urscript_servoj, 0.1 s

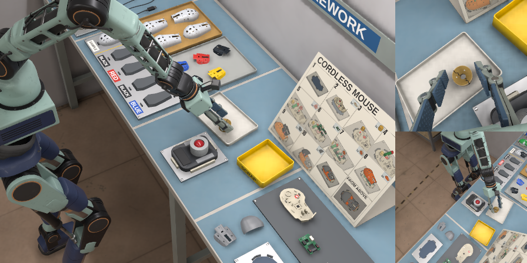R joints 52 46 23 113 18 -13 139, 558 -295 44, 56 -20 -80, -32 -95 1, 56. Torso joints 387. Camera -140 -1243 1334, 35 56 -75, 85 -53 0
servoj([0.9062, 0.8099, 0.4013, 1.9777, 0.3156, -0.2236, 2.4266])
rq_move(151)
set_torso([0.387])

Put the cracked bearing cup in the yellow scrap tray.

rq_move(196)
